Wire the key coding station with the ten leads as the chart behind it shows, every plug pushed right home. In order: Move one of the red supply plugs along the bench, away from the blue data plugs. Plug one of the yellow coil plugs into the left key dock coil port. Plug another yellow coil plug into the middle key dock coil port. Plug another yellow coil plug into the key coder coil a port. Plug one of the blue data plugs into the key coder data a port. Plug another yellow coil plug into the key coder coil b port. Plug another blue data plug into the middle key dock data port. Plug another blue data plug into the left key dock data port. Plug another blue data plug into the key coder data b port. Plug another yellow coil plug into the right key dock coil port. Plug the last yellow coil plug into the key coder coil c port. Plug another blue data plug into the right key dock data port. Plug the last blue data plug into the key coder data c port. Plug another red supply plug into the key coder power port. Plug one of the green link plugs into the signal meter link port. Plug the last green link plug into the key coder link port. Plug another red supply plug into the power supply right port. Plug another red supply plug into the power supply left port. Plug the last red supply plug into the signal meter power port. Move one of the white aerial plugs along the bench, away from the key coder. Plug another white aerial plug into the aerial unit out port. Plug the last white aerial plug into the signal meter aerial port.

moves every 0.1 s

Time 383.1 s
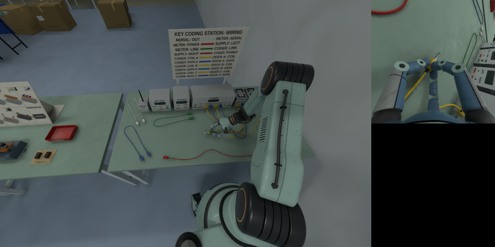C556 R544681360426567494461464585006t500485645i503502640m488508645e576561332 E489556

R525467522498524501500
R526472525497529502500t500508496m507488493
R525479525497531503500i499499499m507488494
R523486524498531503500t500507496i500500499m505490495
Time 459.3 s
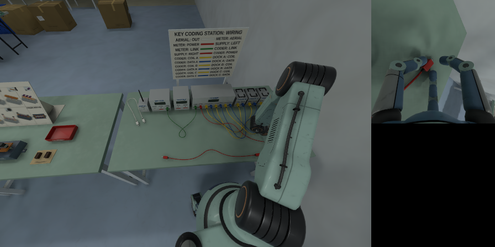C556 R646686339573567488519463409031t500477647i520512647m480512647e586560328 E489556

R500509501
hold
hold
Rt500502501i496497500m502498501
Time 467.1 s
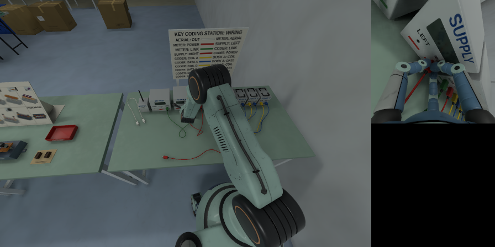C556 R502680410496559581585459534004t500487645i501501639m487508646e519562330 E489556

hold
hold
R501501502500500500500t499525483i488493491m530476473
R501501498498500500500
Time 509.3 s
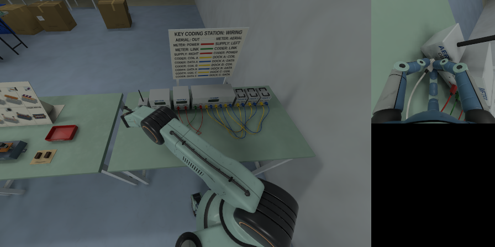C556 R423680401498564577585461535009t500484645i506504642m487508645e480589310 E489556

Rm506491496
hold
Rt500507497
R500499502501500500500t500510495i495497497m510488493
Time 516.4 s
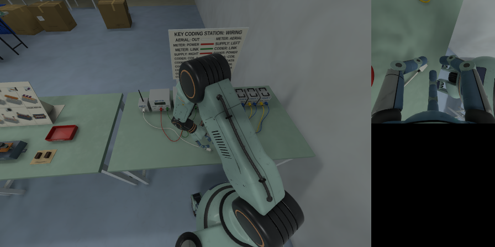C556 R538673332570567477503464407030t500477646i520512646m480511646e512550321 E489556

R490517494
R496521497
R500516499
hold
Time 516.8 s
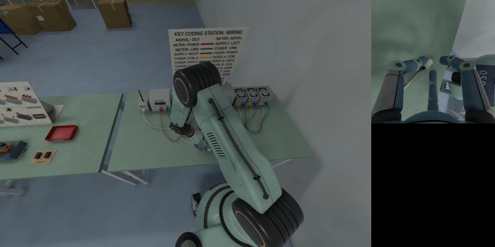C556 R536680330571566477503465406030t500477646i520512646m480511646e508557322 E489556

R500501500
R500500500501500500500
hold
hold
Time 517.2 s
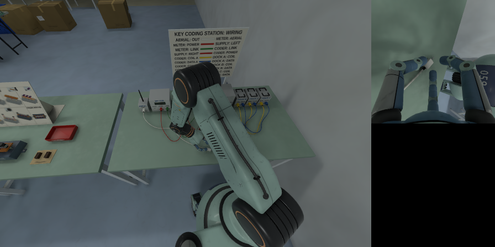C556 R536681330571567478503466406030t500477646i520512646m480511646e508557322 E489556

R504503496498500501500
R507507492496500502500
R506510494
R502512498
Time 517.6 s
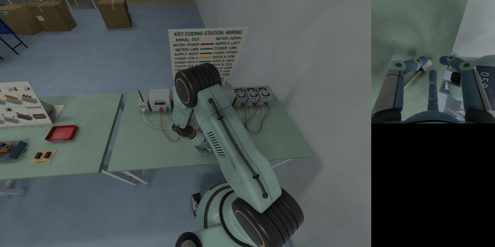C556 R538684328570567476504462407030t500477646i520512646m480511646e509558323 E489556

R500512500
R500510500
hold
hold
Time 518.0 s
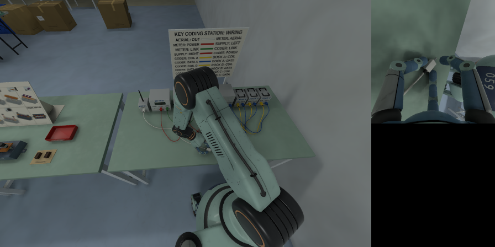C556 R538687328570567476504463407029t500478646i520512646m480511646e508562325 E489556

R499501500
Rt500498500
Rt500504501i495497500m504498501
R500501500t500502500i497498499m502499499
R500502500t500507497i490494495m510494495
Rt500514493i482490490m518490490
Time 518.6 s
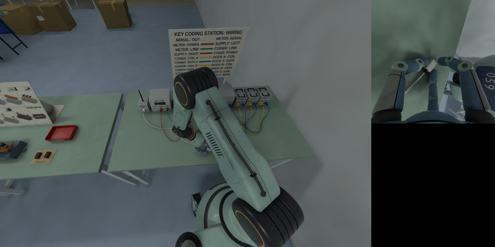C556 R538687328570567476504463407020t500482645i516509645m484509645e508562325 E489556

R500501500t500514493i482489490m518490490
Rt500508497i494496498m508493496
Rt500505498i503501502m504492497
Rt500507498i501501502m506490496
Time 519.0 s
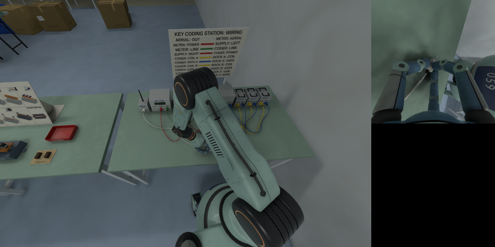C556 R538688328570567476504463407008t500485644i505503640m489510644e508562325 E489556

Rt500507497i500501501
Rt500506498i500500501m504491497
Rt500504498i502501501m502492498
hold
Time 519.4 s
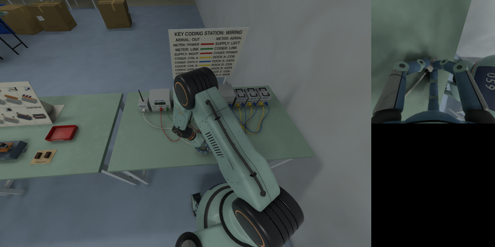C556 R538688328570567476504463407009t500484645i506504642m488509645e508562325 E489556

hold
hold
R491491499500499500500
R479482497500497500500
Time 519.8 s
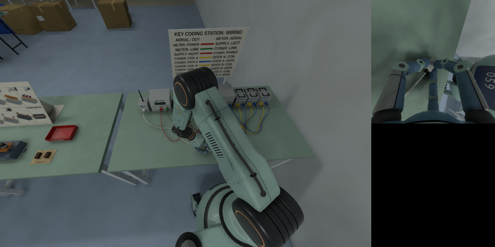C556 R536686328570567476504463407011t500484645i508505642m487508645e507561324 E489556

R464480493500492499500
R451482489500487499500
R446485487500484499500
R444489487500484499500t500507497i498499499m506492496
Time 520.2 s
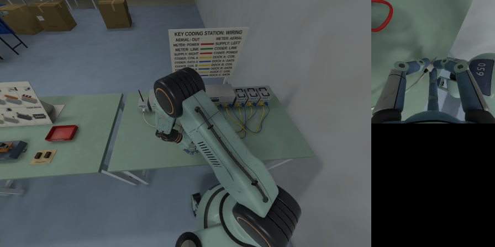C556 R520679325573567487518463409011t500484645i508505642m487508645e495556312 E489556

R444492488499483499500t500508497i496498498m508491495
R445493490499482499500t500510496i495497497m510490494
R445494491500481499500t500511495i494496496m512489492
R444495493500480500500t500513494i494496496m513487491
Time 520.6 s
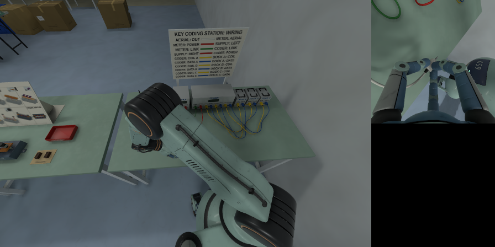C556 R493675321575565510544462419007t500485645i503502640m488508645e482557298 E489556

R444495497500478500500t500511495i498499499m511488492
R445495501501476499500t500512494i498499499m513486491
R446496507501473499500t500513493i497498498m514486489
R448496513501470499500
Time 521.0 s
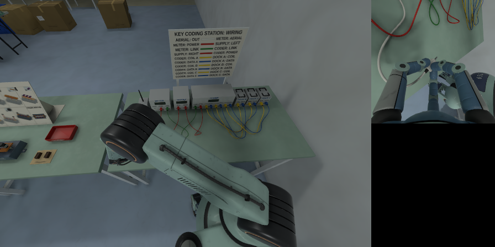C556 R471673321569564533566461436006t500485645i502501639m488508645e473561286 E489556

R455497523501470499500m513485489
R461498532501470499500
R469500541502471500500
R475500548502472500500
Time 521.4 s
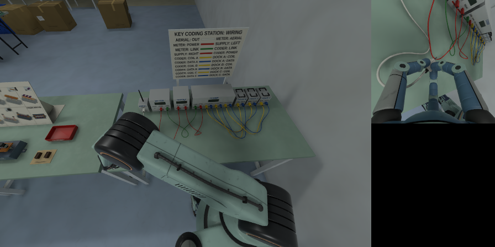C556 R450672336546563563588461475005t500485645i502501639m488508645e471563284 E489556

R484501553501476500500
R490502556501478500500
R495502557501480501500i498499499m513484489
R498503558501481501500
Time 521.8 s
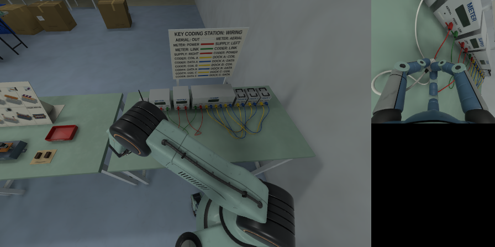C556 R443673360524562575592460504005t500485645i502501639m488508645e476564293 E489556

R501505558501482500500
R503506559501484500500
R504508558501485501500
R505511555501486501500
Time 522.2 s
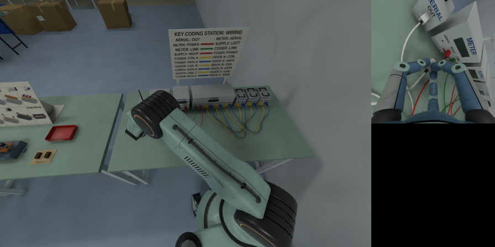C556 R443675385505561579588460525005t500485645i502501639m488508645e483568306 E489556

R505512543500491500500
R504511529500496500500
R503507514m512483489
R502503505t500511494i501502501m509485491
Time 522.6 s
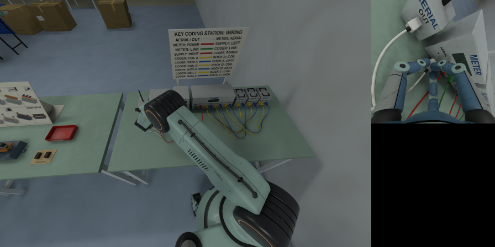C556 R444679398499560580586460532005t500485645i502501639m488508645e487574313 E489556

Rt500509495i504504503m507486493
hold
Rt500508496i503501501m505491496
Rt500506497i503500501m503494497
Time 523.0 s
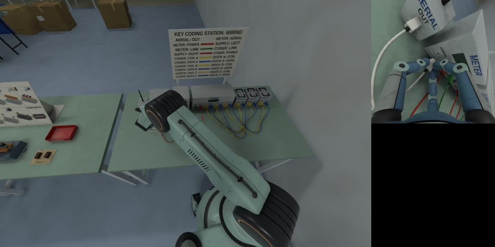C556 R444680398498560580586460532009t500484645i505505641m487507645e487574313 E489556

R501501503498498500500
R500501507496496500500m504493497
R500500508
R500500505499499500500
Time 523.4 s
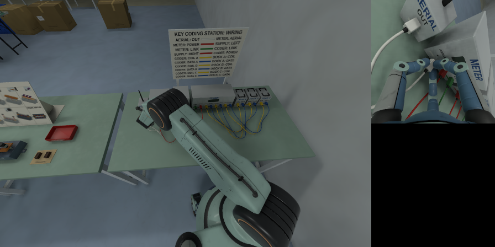C556 R444680400495563577585461537011t500484645i507504642m486508645e488574315 E489556

R500501502
R501501502
R501501503
R500500504
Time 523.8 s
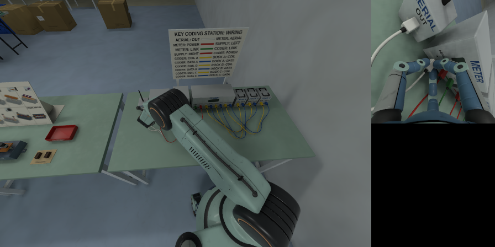C556 R444680402495563577584461537011t500484645i507504642m486508645e489574316 E489556

R499500504
R500500502m506493496
Rt500507497i498499499m508492495
Rt500509496i496498498m511491494
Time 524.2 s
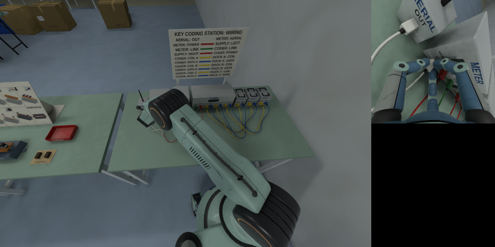C556 R444680402495563577584461537011t500484645i507504642m485507645e489575316 E489556

Rt500511495i494497496m513490492
Rt500513494i494496496m514489491
Rt500514493i494497496m515488490
R500500498t500512494i498499499m513487491
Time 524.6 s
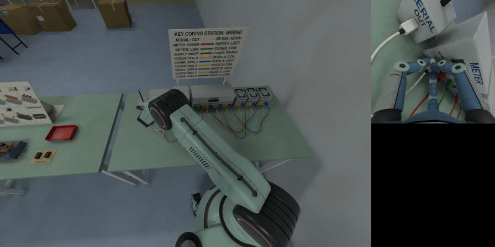C556 R444680402495563577584461537006t500485645i502501639m487508644e489575316 E489556

R500499493t500508496i502501502m508489494
R500498494
hold
R500501499i502501501m507490495
